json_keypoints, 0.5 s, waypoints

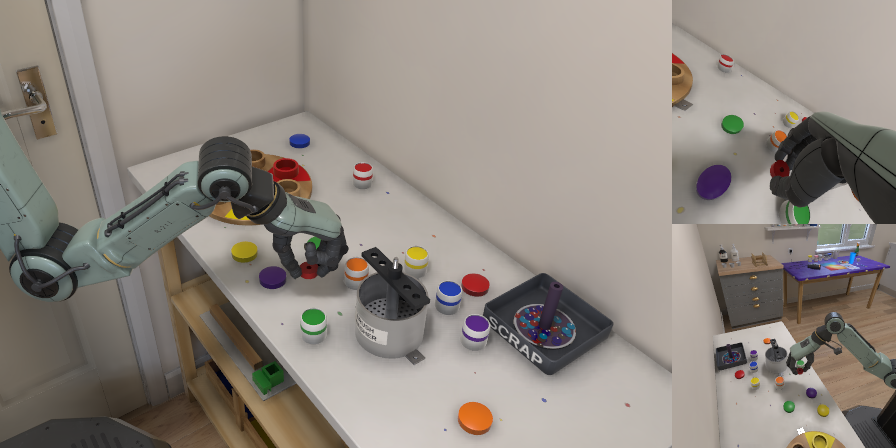R 503 -243 83, 1 0 -100, 98 -20 1, 22, tips 20 35 148, 31 77 150, 7 75 150, -14 48 73. Base. Camera 78 -927 796, 45 65 -61, 83 -56 2
{"arm": {"points": [502.0, -242.1, 203.1, 482.4, -238.4, 82.9, 523.4, -246.7, 83.3], "thumb": [20.2, 35.3, 148.4], "index": [30.9, 77.4, 149.8], "middle": [7.5, 75.1, 149.9], "ring": [-13.7, 48.5, 73.3]}, "base": [0.0, 0.0, 0.000]}

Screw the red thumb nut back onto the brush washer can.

{"arm": {"points": [537.1, -304.9, 288.6, 524.5, -301.0, 168.5, 550.4, -309.4, 168.6], "thumb": [21.1, 52.9, 143.3], "index": [29.9, 68.0, 147.6], "middle": [7.2, 66.1, 146.5], "ring": [-13.8, 50.3, 68.5]}, "base": [0.1, 0.0, 0.000]}
